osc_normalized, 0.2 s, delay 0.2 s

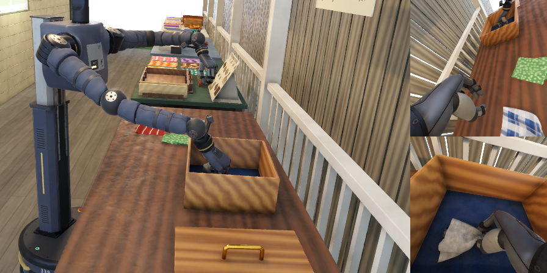R 741 -215 33, -16 36 -92, 98 -2 -18, 0, tips 14 37 125, 25 49 125, 7 50 126, -10 43 56, -22 42 51. L 505 401 240, -1 0 -100, -82 58 1, 21, tips 16 -29 124, 23 -65 125, 7 -65 125, -10 -40 66, -21 -39 60. Base. Camera 1040 -1629 686, -23 91 -33, 96 27 8

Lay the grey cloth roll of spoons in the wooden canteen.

[-0.025, -0.004, -0.014, 0.005, 0.020, -0.001, 1.00, 0.000, 0.000, 0.000, 0.000, 0.000, 0.000, 0.000, 0.000, 0.000, 0.000, 0.000, 0.000, 0.000, 0.000, 0.000, 0.000, 0.000, 0.000, 0.000, 0.000, 0.000, 0.56, 0.000, 0.000, 0.000, 0.000, 0.000, 0.000, 0.000, 0.000, 0.000, 0.000, 0.000, 0.000, 0.000, 0.000, 0.000, 0.000, 0.000, 0.000]
